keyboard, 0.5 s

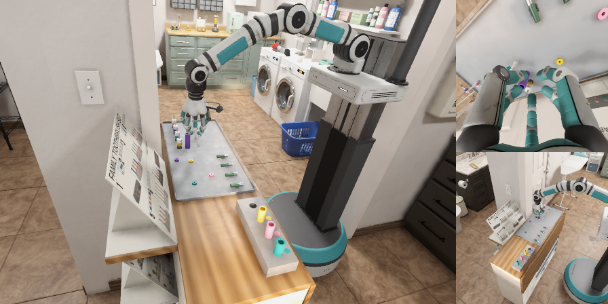R -95 500 969, -1 99 15, -92 5 -40, 38, tips 0 -27 147, 26 -8 147, 16 22 147, -16 22 146, -25 -9 146. Base. Camera 632, 5 53 85, 100 -9 0

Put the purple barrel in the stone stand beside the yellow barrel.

> a34 f23 w44 k8 e14 x1
